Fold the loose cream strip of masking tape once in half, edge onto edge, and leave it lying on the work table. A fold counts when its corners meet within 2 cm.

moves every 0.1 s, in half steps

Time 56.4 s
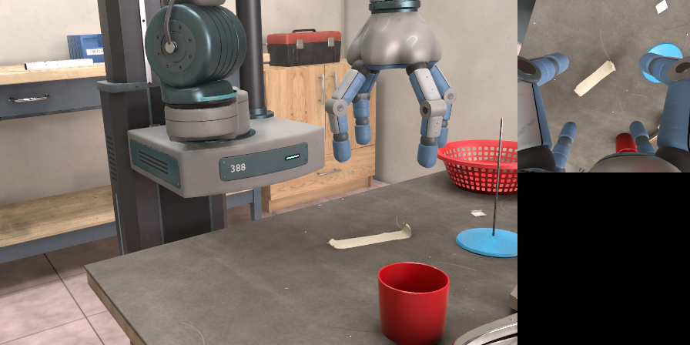C515 R541537416501600500535500406119t500431658i569500657m500569658r430500657e483439446

hold
hold
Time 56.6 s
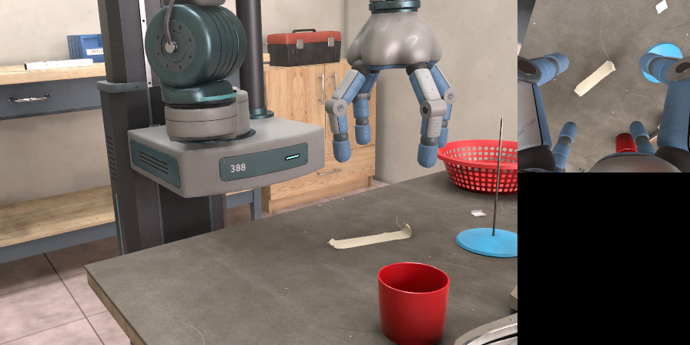C515 R541537416501600500535500406119t500431658i569500657m500569658r430500657e483439446

hold
hold
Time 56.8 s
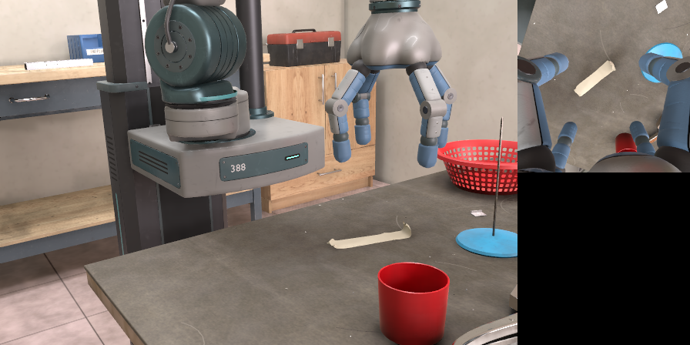C515 R541537416501600500535500406119t500431658i569500657m500569658r430500657e483439446

done
